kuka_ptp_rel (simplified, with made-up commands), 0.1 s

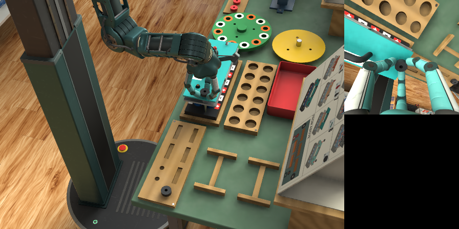R joints 23 0 109 43 -114 93, 364 -42 122, 0 1 -100, -16 -99 -1, 26, tips 0 -22 153, 17 10 153, -18 11 153. Torso joints 803. Base. Camera 563 -1014 1114, -21 64 -74, 97 22 -8

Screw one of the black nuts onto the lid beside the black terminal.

PTP_REL {A1 -0.01, A2 -0.19, A3 0.23, A4 -0.02, A5 0.29, A6 0.28}
GRIP(8.4)
SET_thumb({thumb_x 0.0, thumb_y 1.5, thumb_z -0.7})
SET_index({index_x -2.2, index_y -1.1, index_z -1.2})
SET_middle({middle_x 2.3, middle_y -1.2, middle_z -1.2})
